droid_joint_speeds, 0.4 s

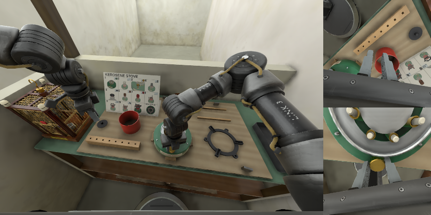R joints 99 3 -113 121 -67 -4 13, 377 -54 105, 1 0 -100, 22 -98 0, 33. L joints 130 41 -121 124 -71 23 108, 438 291 285, 0 0 -100, 87 49 -1, 20. Torso joints 753. Base. Head 0 45. Camera 131 0 651, 70 0 -71, 0 -100 0

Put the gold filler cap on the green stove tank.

[-0.05, 0.00, -0.03, -0.05, 0.01, -0.04, -0.06, 0.99, 0.00, 0.00, 0.00, -0.01, 0.00, 0.00, -0.01, 0.82, -0.001, 0.000, 0.000, 0.000, 0.00, 0.00]
